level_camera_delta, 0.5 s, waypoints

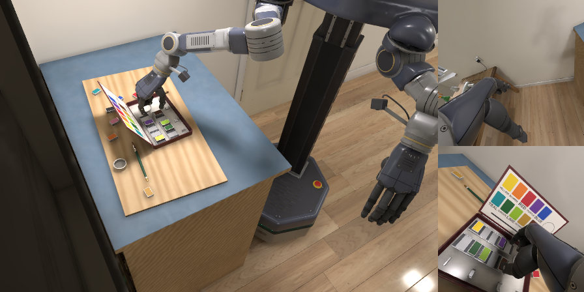R -161 815 832, 6 100 4, -84 7 -53, 28, tips 15 17 125, 15 77 126, 7 44 74, -10 40 66, -21 39 59. L 402 630 408, 0 100 0, 51 0 86, 96, tips 15 12 123, 21 -106 124, 4 -106 125, -13 -107 122, -28 -104 102. Base. Camera 877, 6 76 64, 100 -8 0

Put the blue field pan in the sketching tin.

R441481580496468504501t500499500i500500500m500500500r500500500l500500500 L500500501
